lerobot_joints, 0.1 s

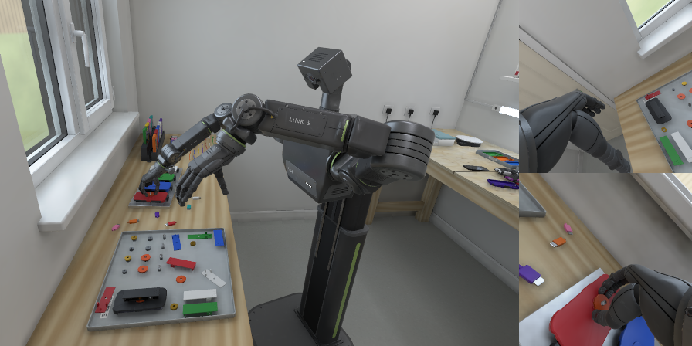R joints 91 65 -125 76 -101 22 -150, 570 -471 848, 0 0 -100, 100 -10 0, 26, tips 12 19 104, 20 56 105, 5 59 105, -9 36 47, -18 35 43. L joints 141 50 -122 107 93 -68 54, 528 211 1198, 0 0 -100, -100 0 0, 81, tips 13 10 103, 18 -89 104, 3 -90 105, -11 -90 102, -24 -88 86. Torso joints 732. Base. Camera 692 779 1525, -42 -81 -42, -90 43 8
{"right_j1.pos": 91.5, "right_j2.pos": 65.3, "right_j3.pos": -125.4, "right_j4.pos": 76.1, "right_j5.pos": -101.3, "right_j6.pos": 22.3, "right_j7.pos": -149.6, "right_grip.pos": 32, "right_thumb_x.pos": 12.5, "right_thumb_y.pos": 19.5, "right_thumb_z.pos": 104.3, "right_index_x.pos": 20.5, "right_index_y.pos": 56.3, "right_index_z.pos": 105.2, "right_middle_x.pos": 4.8, "right_middle_y.pos": 59.3, "right_middle_z.pos": 105.3, "right_ring_x.pos": -8.6, "right_ring_y.pos": 36.1, "right_ring_z.pos": 46.7, "right_little_x.pos": -18.4, "right_little_y.pos": 35.4, "right_little_z.pos": 42.7, "left_j1.pos": 141.4, "left_j2.pos": 49.5, "left_j3.pos": -121.5, "left_j4.pos": 107.1, "left_j5.pos": 93.2, "left_j6.pos": -67.9, "left_j7.pos": 54.4, "left_grip.pos": 100, "left_thumb_x.pos": 12.6, "left_thumb_y.pos": 10.3, "left_thumb_z.pos": 103.3, "left_index_x.pos": 17.7, "left_index_y.pos": -89.0, "left_index_z.pos": 104.3, "left_middle_x.pos": 3.3, "left_middle_y.pos": -89.5, "left_middle_z.pos": 105.2, "left_ring_x.pos": -10.5, "left_ring_y.pos": -90.1, "left_ring_z.pos": 102.1, "left_little_x.pos": -23.7, "left_little_y.pos": -87.9, "left_little_z.pos": 85.7, "t1.pos": 732.4, "forward.pos": 0.0, "left.pos": 0.0, "turn_left.pos": 0.0}

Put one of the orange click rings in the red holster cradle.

{"right_j1.pos": 91.5, "right_j2.pos": 65.3, "right_j3.pos": -125.4, "right_j4.pos": 76.1, "right_j5.pos": -101.4, "right_j6.pos": 22.3, "right_j7.pos": -149.6, "right_grip.pos": 46, "right_thumb_x.pos": 12.5, "right_thumb_y.pos": 13.5, "right_thumb_z.pos": 104.3, "right_index_x.pos": 20.5, "right_index_y.pos": 64.2, "right_index_z.pos": 105.2, "right_middle_x.pos": 4.8, "right_middle_y.pos": 65.3, "right_middle_z.pos": 105.3, "right_ring_x.pos": -8.6, "right_ring_y.pos": 35.1, "right_ring_z.pos": 49.7, "right_little_x.pos": -17.4, "right_little_y.pos": 33.4, "right_little_z.pos": 44.7, "left_j1.pos": 141.4, "left_j2.pos": 49.5, "left_j3.pos": -121.5, "left_j4.pos": 107.1, "left_j5.pos": 93.2, "left_j6.pos": -67.9, "left_j7.pos": 54.4, "left_grip.pos": 100, "left_thumb_x.pos": 12.6, "left_thumb_y.pos": 10.3, "left_thumb_z.pos": 103.3, "left_index_x.pos": 17.7, "left_index_y.pos": -89.0, "left_index_z.pos": 104.3, "left_middle_x.pos": 3.3, "left_middle_y.pos": -89.5, "left_middle_z.pos": 105.2, "left_ring_x.pos": -10.5, "left_ring_y.pos": -90.1, "left_ring_z.pos": 102.1, "left_little_x.pos": -23.7, "left_little_y.pos": -87.9, "left_little_z.pos": 85.7, "t1.pos": 732.5, "forward.pos": 0.0, "left.pos": 0.0, "turn_left.pos": 0.0}
